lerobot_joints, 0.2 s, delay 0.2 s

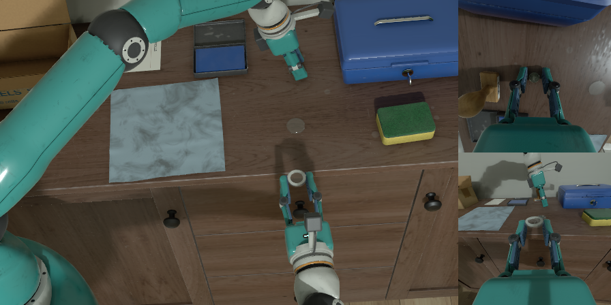R joints -22 94 46 90 64 44, 539 316 65, -8 100 0, 100 8 0, 30. L joints 42 55 45 -5 52 -38, 565 615 18, 30 3 -96, 9 -100 0, 28. Torso joints 520. Camera 494 -264 1080, -6 54 -84, 100 -3 -9
{"right_j1.pos": -22.4, "right_j2.pos": 94.3, "right_j3.pos": 46.3, "right_j4.pos": 89.7, "right_j5.pos": 63.8, "right_j6.pos": 44.3, "right_grip.pos": 31, "left_j1.pos": 41.6, "left_j2.pos": 55.4, "left_j3.pos": 45.4, "left_j4.pos": -4.9, "left_j5.pos": 52.2, "left_j6.pos": -37.6, "left_grip.pos": 29, "t1.pos": 520.1}

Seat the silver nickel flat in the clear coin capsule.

{"right_j1.pos": -22.4, "right_j2.pos": 94.5, "right_j3.pos": 46.0, "right_j4.pos": 89.6, "right_j5.pos": 63.7, "right_j6.pos": 44.6, "right_grip.pos": 22, "left_j1.pos": 41.6, "left_j2.pos": 56.2, "left_j3.pos": 44.4, "left_j4.pos": -4.9, "left_j5.pos": 52.9, "left_j6.pos": -37.6, "left_grip.pos": 19, "t1.pos": 519.7}
